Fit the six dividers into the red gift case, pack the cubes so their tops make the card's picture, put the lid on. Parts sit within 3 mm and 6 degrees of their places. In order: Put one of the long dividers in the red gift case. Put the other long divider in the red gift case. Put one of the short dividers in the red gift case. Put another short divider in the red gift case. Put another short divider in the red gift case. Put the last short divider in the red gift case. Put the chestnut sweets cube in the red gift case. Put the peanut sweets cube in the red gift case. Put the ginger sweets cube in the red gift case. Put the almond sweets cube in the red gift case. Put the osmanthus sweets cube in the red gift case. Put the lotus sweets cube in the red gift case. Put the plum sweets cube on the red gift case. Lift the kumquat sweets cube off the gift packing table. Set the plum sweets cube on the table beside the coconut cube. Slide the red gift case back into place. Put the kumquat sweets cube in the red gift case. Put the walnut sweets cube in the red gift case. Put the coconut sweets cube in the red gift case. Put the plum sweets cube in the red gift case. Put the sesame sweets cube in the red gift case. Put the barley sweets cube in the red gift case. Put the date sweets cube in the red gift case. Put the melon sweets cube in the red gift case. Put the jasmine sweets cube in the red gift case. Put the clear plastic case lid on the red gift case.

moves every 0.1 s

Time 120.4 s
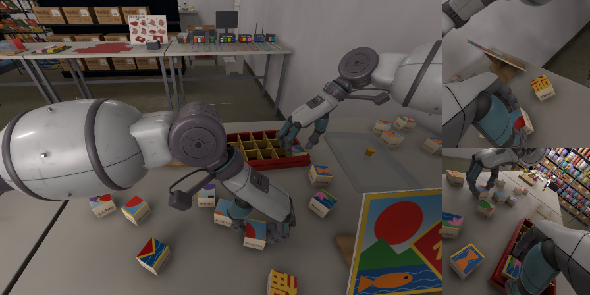C539 R562591362501600500402501482050t521523653i530593655m506593654e658527286 L518597295500600500402500520041t521474653i530414655m506412655e383550284

R517473503500508500500 L501463508500499500500t501489499i500508499m500504499e503475504
R534474508500516500500 L501458519500498501500
R550484512500524501500 L503468538501496502500
R559495514500528501500 L505486555502494502500t502489498e516488512
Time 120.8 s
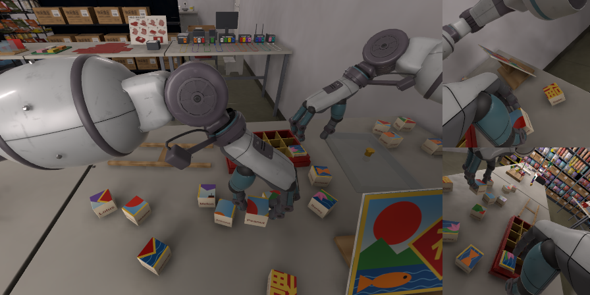C539 R574581365501600501400501502051t521522653i530594655m506594654e663532278 L518581303499600501401499517040t521474654i530414655m506413654e385541287

R563501516500530500500 L505498566502493502500e520492514
R563500516500531500500 L504500568503493503500e520492514
R563500515500531500500 L504500567503493503500e523494515
R563499515501530500500 L505500567504492502500e525494515
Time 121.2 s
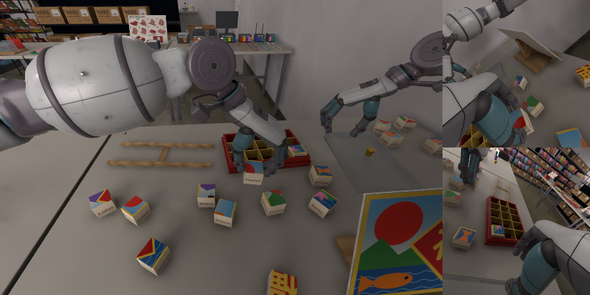C539 R599581370500600499410500543051t521522653i530594655m506594654e669545263 L520580329495600502400495507039t522473653i530414655m506413654e393538292

R563500515501530499500 L505500568504492502500e526494515
R563500516500531499500e505515477 L504500568504493503500e530493516
R563501516500531499500e504511481 L504501567504493503500e532494516
R563500516501531499500e503508484 L504500567504493502500e533494515
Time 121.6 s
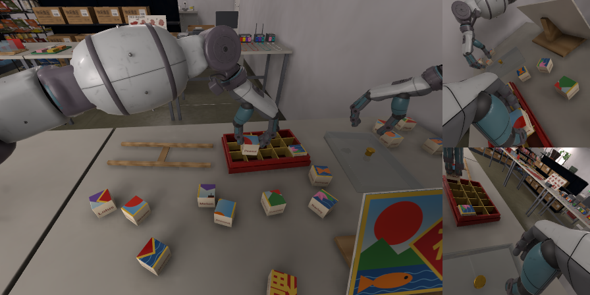C539 R625581376499600499436500577051t521522653i530594655m506594654e671552254 L522580356491599505400491497039t522473653i530414655m506413654e405536299

R563500515501530499500e502508487 L504502564504493502500e535496515
R562501515501530499500e501505491 L504504559504494502500e535497514
R553507513501526499500 L503513539503496502500e524502509
R541514511501520499500 L501519519
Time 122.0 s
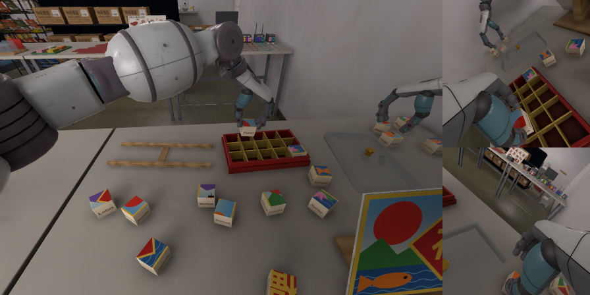C539 R649582382498600499472500596051t521522653i530594655m506594654e672555249 L523582379488599507401489489039t522473653i530414655m506413654e418535304

R523519506500511499500 L500516505
R508519503
R500514500500501498500 L500500500501499500500
hold
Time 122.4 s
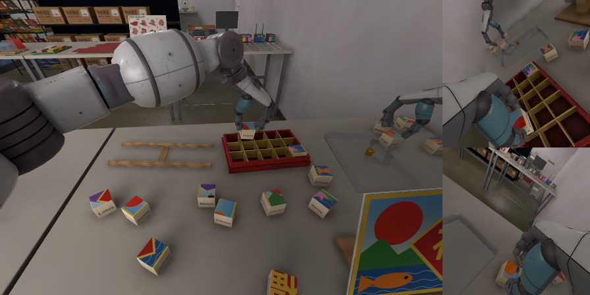C539 R655589383499600499482501598051t521522653i530594655m506594654e672555248 L524586380488599508401489488039t522473653i530414655m506413654e419537304

hold
hold
hold
R501501501
R501502501501500500500 L500502499500501500500
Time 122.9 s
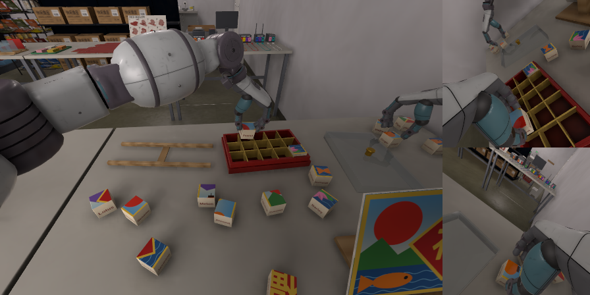C539 R655590384500600499482501598051t521522653i530594655m506594654e672556248 L523586380488599508401489487039t522473653i530414655m506413654e418537304

R501503501 L500503499
R501505500 L500505500
R501505500 L501504499
R500506500 L502503498
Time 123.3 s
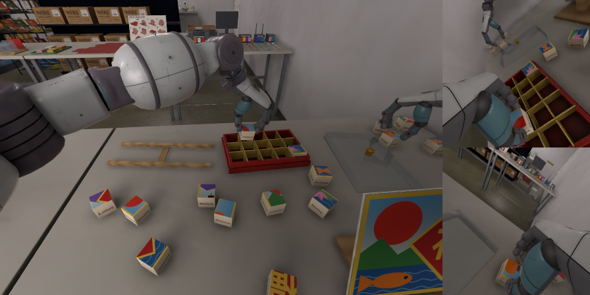C539 R655591384500600500482500598051t521522653i530594655m506594654e672556248 L524588380488599509401489488039t522473653i530414655m506413654e418538304

R500505500 L502502498
R500505500 L501503499500500499500
R500505500 L499505501498500497500
R500505500 L497505503497500495500
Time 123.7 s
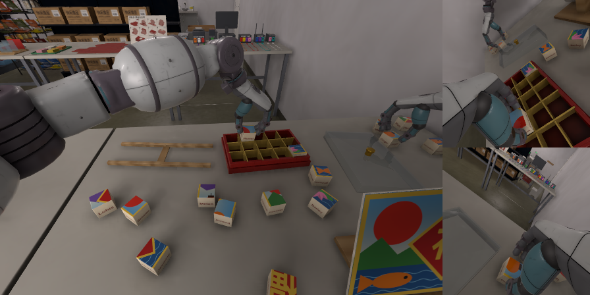C539 R655593384500600500482500598051t521522653i530594655m506594654e672556248 L524589380490599508401491488039t522473653i530414655m506413654e418540304

R499504500 L496505504495500494500
R500504500 L496504503495500493500
R500504500 L496505502495500493500
hold
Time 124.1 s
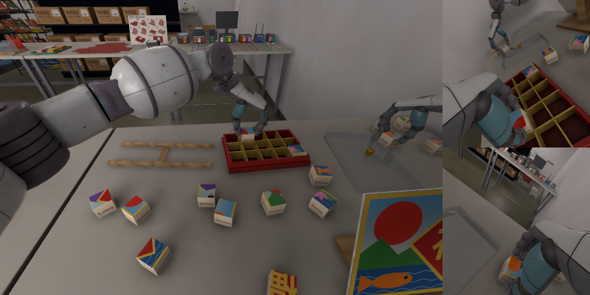C539 R655595384500600500482500598051t521522653i530594655m506594654e672557247 L523591380498600502401498489039t522473653i530414655m506413654e417546303

L499501501
R500500500
L500500500
hold
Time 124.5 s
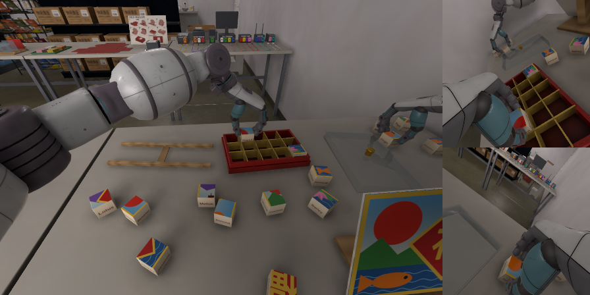C539 R655595384500600500482500598051t521522653i530594655m506594654e672557247 L523591381500600500401500489039t522473653i530414655m506413654e417547303

R500501500t501504500i500497500m500497500 L500502500t500495499i500504499m500502499
Rt501506500i500495500m500495500 L500505500t499500500i500501500m500501500
R500501500 L500507500499500500500t500501500i500499500m500499500
Rt500504500i500495500m500495500 L500507500e500500500
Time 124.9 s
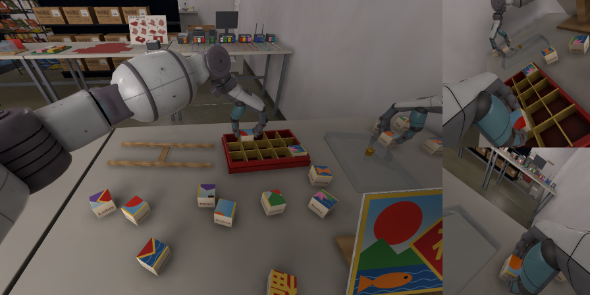C539 R655596384500600500482500598043t522527653i530590655m506590654e672557247 L523593381500600500401500489042t521475654i530413655m506413655e417548303

Rt500499500i499500500m500495500 L500505500i500499500m500498500
Rt500500499i500499500m500501500 L500503500t500501500i500498500m500498500
Rt500505499i500497499m500500499 Lt500505500i500494500m500495500
Rt500510499i500494499m500499499 Li500492500m500495500
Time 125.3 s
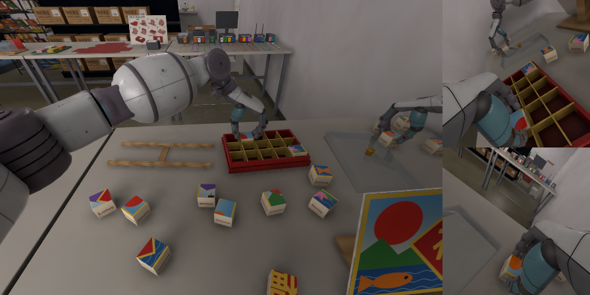C539 R655596384500600500482500598042t522526653i530589655m506589654e672557247 L523594381500600499401500489046t521477653i530410655m506409655e417548303

R500494500t501511499i500494499m500497499 L500493500t500503500i500495500
R500483500 L500481500t500499500
R495469500500498500500t501510498i500493498m500496499e500492505 L497472490500501500500t500499500i500501499
R487458500500494500500 L492471471500504500500
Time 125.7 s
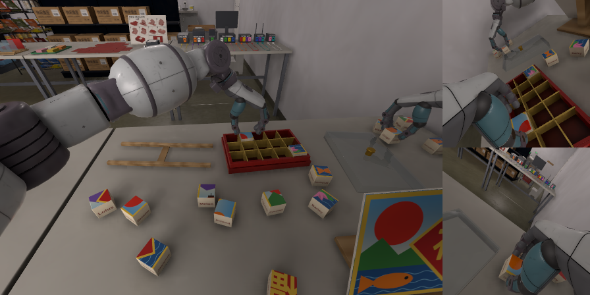C539 R655590384499600500482500598040t521528653i530588654m506589654e672556248 L522588380500600499401500489053t521479653i530405655m506406655e416545303

R471462500500487499500i500493499 L486478453500507500500e464491486
R452476500500479497500 L482489441500510500500e458498482
R438491500500473497500 L482497436499511500500e458503480
R433498501500470497500 L482500433499511500500e461507479
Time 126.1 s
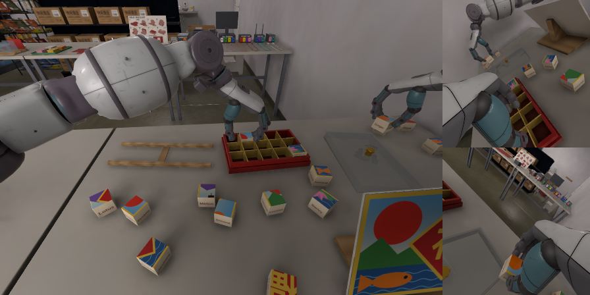C539 R638579384503600501457500590040t521528653i530588655m506588654e671551254 L516582358500600501400500501052t521479653i530406654m506406655e401543297

R433501500500470497500 L482500433498511500500e461506477
R433500500500470497500 L481500432498511500500e464505477
R433500499500470498500 L481501433498511500500e467505477
R433500500500470498500 L481501433498511500500e469506477
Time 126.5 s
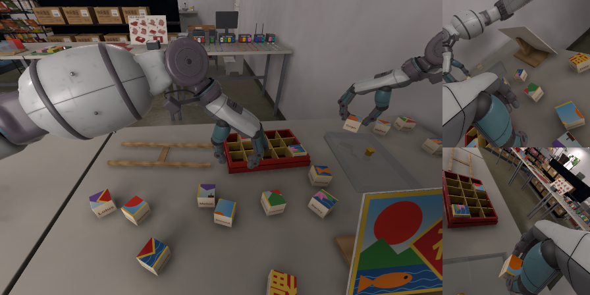C539 R611579384507600504424503564040t521528653i530588655m506588654e668542265 L509582331500600501401500516052t521479653i530406654m506406655e386545287

R433501500500470498500 L483504438498511500500e472507478
R432501500500470498500 L485510445498509500500
R432499501500470498500 L489516461498507501500
R433500500500470497500 L494522480
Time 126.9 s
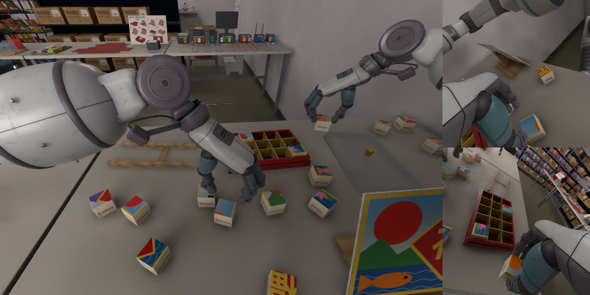C539 R584578385508599508404506527040t521528653i530588655m506588654e661530281 L503585310499600500404499528052t521479653i530406654m506406655e376548279

R435501500500471497500 L499520494499501500500
R438503500500472498500e467475543
R452508500500478499500e472487535
R473515500500488500500e483497521
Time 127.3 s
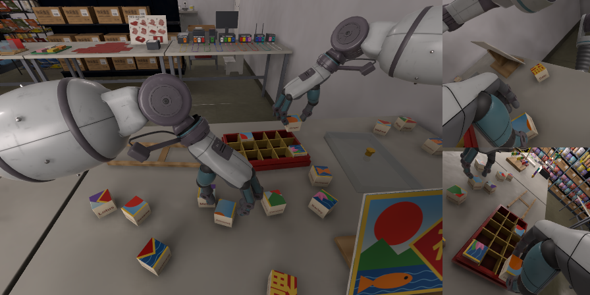C539 R560579385508599511401510490040t521528653i530588655m506588654e649519298 L502590308499600499404500529052t521479653i530406654m506406655e376551278

R492517500500496500500
R500510500
L500500500
hold
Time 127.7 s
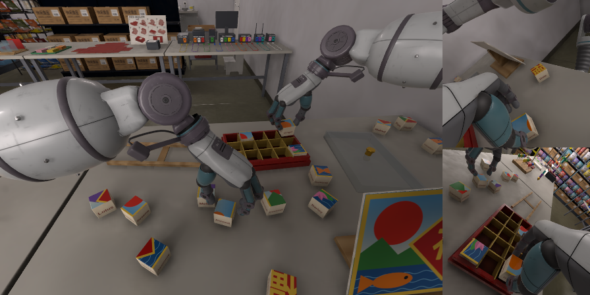C539 R558584385508599512401510486040t521528653i530588655m506588654e647519300 L502590308499600499404500529052t521479653i530406654m506406655e376551278

hold
hold
R501500500 L500502500
R502501500500499500500 L499504501500501500500
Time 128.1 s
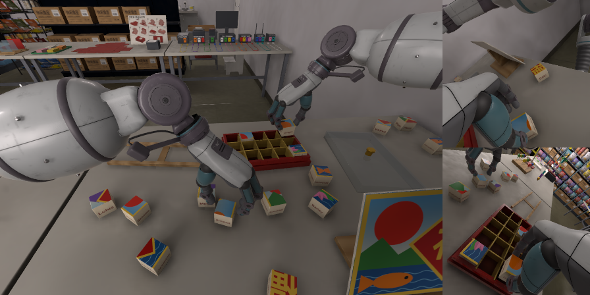C539 R558584385508599512401510486040t521528653i530588655m506588654e647519300 L502590308500600499404500529052t521479653i530406654m506406655e376552278

R502502501 L498506501
R501504501 L499506501
R499504499 L500506500
R498503497 L500505499
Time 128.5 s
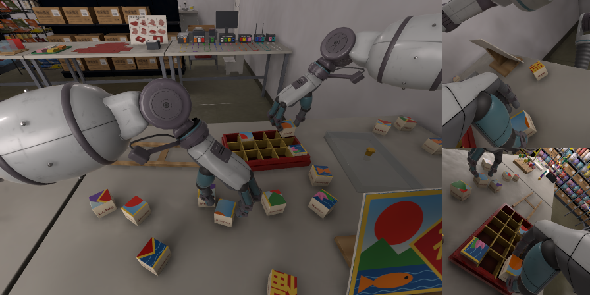C539 R558585385508599512402510485040t521528653i530588655m506588654e647520300 L502593308500600499404500529052t521479653i530406654m506406655e376553278

R498502497 L500505499e499498499
R499503499499500500500 L500505500e500498500
R501504501497500502500 L500504501
R503506503495500503500 L500505500
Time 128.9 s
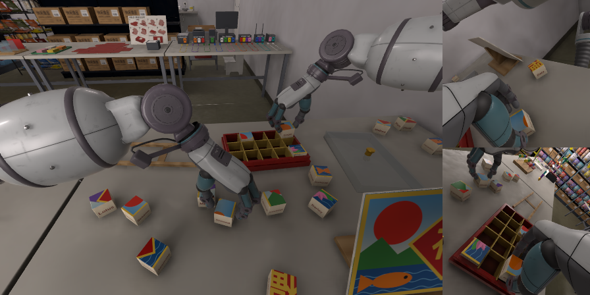C539 R558586384507599510401509485040t521528653i530588655m506588654e647520300 L502595308499600499404500529052t521479653i530406654m506406655e375553278

R504506505494500505500 L500504500
R503505505494500505500 L500505500
R503504504494500505500 L500505500
R501503502496500503500
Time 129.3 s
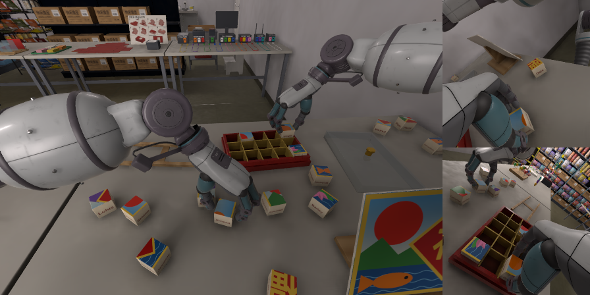C539 R559588386500600502401501485040t521528653i530588655m506588654e645521302 L502597308500600499404500529052t521479653i530406654m506406655e375555278

Rt502510499i499493499
R500500500
hold
hold
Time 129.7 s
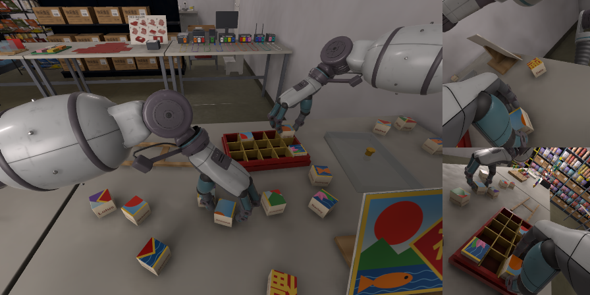C539 R559588386499600500401499485040t522528653i529588655m506588654e645522303 L502597308500600499404500529052t521479653i530406654m506406655e375555278

R500503500t501505499i500496499m500498500 L500501500t500496500i500503500m500504500
R500506500t499500500i501500500m500501500 Lt500494500i500504500m500505500
R500508500t500499500i500501500 Li500504500m500505500
R500507500 Lt500495500i500504500m500505500
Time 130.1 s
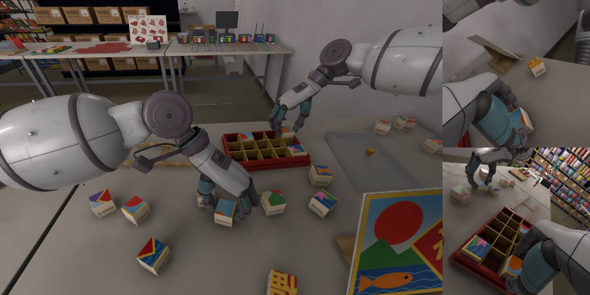C539 R559590386499600500401499485042t522526654i530589655m506589654e645522303 L502597308500600499404500529044t521474654i530410654m506410655e375555277

R500504500t500499500i500501500m500501500 Lt500496500i500504500m500505500
Ri500501500m500502500 Lt500501500i500504501m500500499
R500500500t500495500i500505500m500505500 Lt500496499i500501500m500501499
R500498500 L500499500t500491498i499502499m500502499
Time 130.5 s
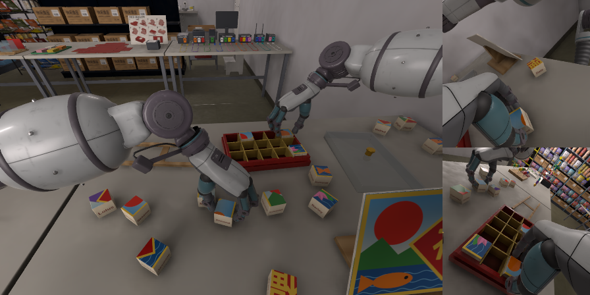C539 R559591386499600500401499485046t522525654i530591655m505591654e645522303 L502597308500600499404500529042t521474654i530412655m506412654e375555277

R500488500t500497500 L500489500t501487497i499504498m500504499
R504476500500502500500 L500476501500499500500t501489498i500506499
R520471498500508500500 L504463506500495501500m500505499e503476506
R540475496500514500500 L509458514500490501500i500507499e508470510
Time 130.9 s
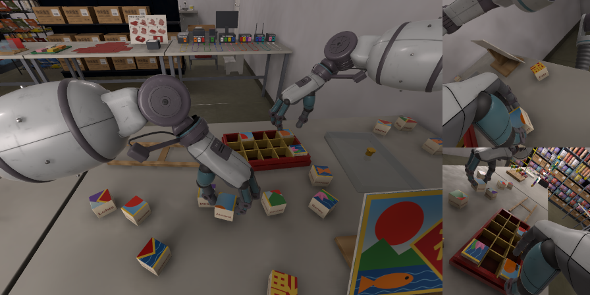C539 R562584386499600500401499489052t522522654i530594655m505594654e648521300 L502589309499600499404500527039t522471653i530411655m505412654e376550278

R557486494500520500500 L518468527500480502500e512469513
R566496494499523500500 L525485538500472503500e515473515
R568501494499525500500 L527496545501467503500e520474517
R568500494500525500500 L527499547501466503500e523474518
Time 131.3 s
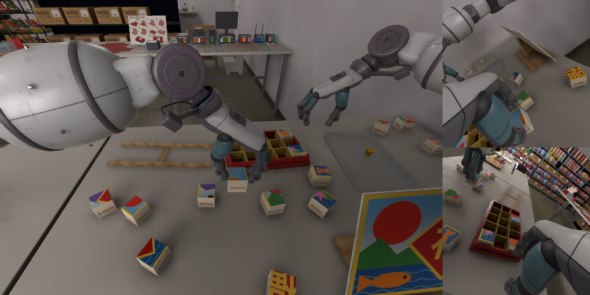C539 R586581383499600500402499520052t522522654i530594655m505594654e660530282 L510581323495600498400495493039t522472653i530412655m505412654e382539285

R567500493500524500500 L527500546501466502500
R568499494500524500500 L528500546502466502500
R568500495500525500500 L528500546502466503500
R568500494500525499500 L528500547502466503500e542476522
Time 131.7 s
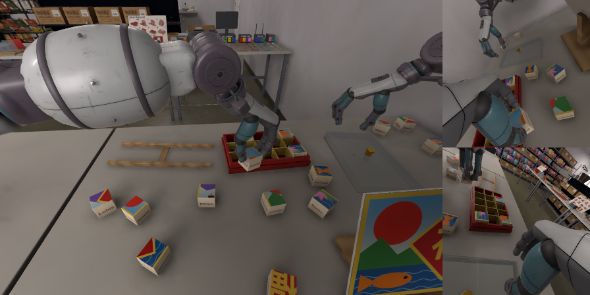C539 R613581381498600500415499552052t522522654i530594655m505594654e669543265 L521581341492600496415491448039t522472653i530412655m505412654e395529293

R568500493500525499500e509524466 L528500547502466503500e547476522
R568500494500524499500e507520469 L527500547502466503500e551478521
R568500494500524499500e505517473 L527501546502466504500e554483520
R568500494500525499500e504516476 L527501546502466504500t499490498e561486519
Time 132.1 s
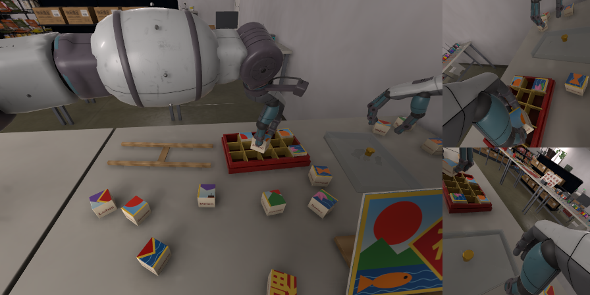C539 R641581378498600500437499578052t522522654i530594655m505594654e672552252 L532580360490599492449488415039t522472653i530412655m505412654e415521302

R568500494500525499500e503513479 L528501547502466504500e564487516
R568500494500525499500e502510482 L528500547503466503500e568489514
R568500494500524499500e501507486 L527502546503466504500e571503513
R566500494500524499500 L525505542502469504500e571516510
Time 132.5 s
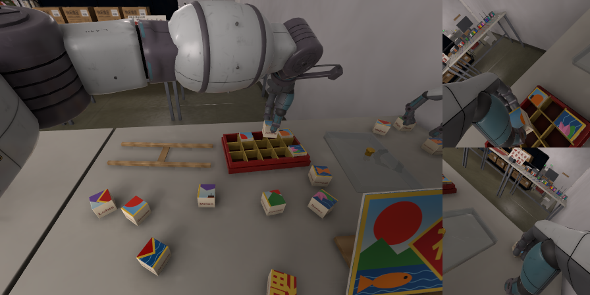C539 R668581375498600500468500595052t522522654i530594655m505594654e672557244 L543580379490599489494489401039t521472653i530412655m505412655e442518308

R559506496500521498500 L517513529501479503500
R547512497500517498500 L507519514502490502500
R527518498500510498500 L500515504502497501500
R509518499
